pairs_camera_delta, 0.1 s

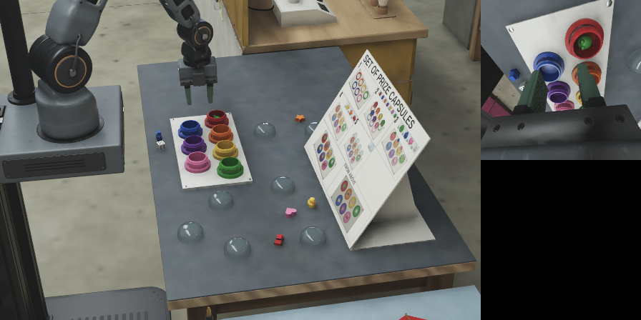R -108 -166 2077, 3 83 55, 99 -9 9, 44. Base. Camera 1084, -2 -84 -55

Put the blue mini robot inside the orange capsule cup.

position x=+0 y=+0 z=+0 rotation rx=+0.0 ry=+0.1 rz=-0.2 | base forward=-43 left=+0 turn_left=-1.4
